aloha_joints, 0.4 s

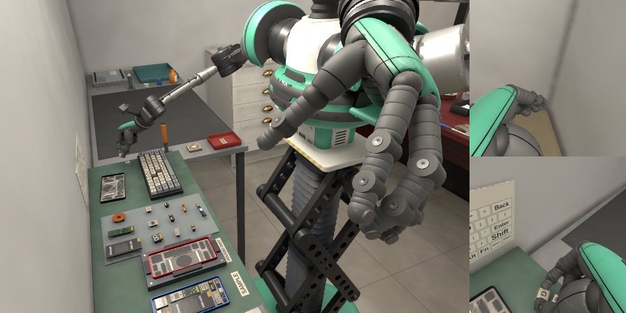R joints 11 67 -32 101 19 -59 116, 491 -442 69, 38 17 -91, 41 -91 0, 3, tips 16 35 124, 16 61 125, 7 44 68, -10 41 59, -22 40 54. L joints 51 125 -28 131 -112 75 -46, 376 496 500, 73 6 -68, 4 -100 -5, 96, tips 15 12 123, 21 -106 124, 4 -106 125, -13 -107 122, -28 -104 102. Torso joints 382. Base. Camera 504 666 626, -33 -81 -49, -92 38 -2
[0.886, 2.180, -0.490, 2.292, -1.955, 1.301, -0.808, 1.00, 0.015, 0.012, 0.123, 0.021, -0.106, 0.124, 0.004, -0.106, 0.125, -0.013, -0.107, 0.122, -0.028, -0.104, 0.102, 0.195, 1.176, -0.561, 1.770, 0.327, -1.031, 2.023, 0.03, 0.016, 0.035, 0.124, 0.016, 0.061, 0.125, 0.007, 0.044, 0.068, -0.010, 0.041, 0.059, -0.022, 0.040, 0.054, 0.382, 0.000, 0.000, 0.000]

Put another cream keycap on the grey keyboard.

[0.886, 2.180, -0.490, 2.292, -1.956, 1.301, -0.808, 1.00, 0.015, 0.012, 0.123, 0.021, -0.106, 0.124, 0.004, -0.106, 0.125, -0.013, -0.107, 0.122, -0.028, -0.104, 0.102, 0.120, 1.326, -0.573, 1.792, 0.449, -0.715, 1.841, 0.00, 0.015, 0.039, 0.123, 0.016, 0.057, 0.124, 0.007, 0.044, 0.068, -0.011, 0.042, 0.060, -0.021, 0.040, 0.053, 0.382, 0.000, 0.000, 0.000]
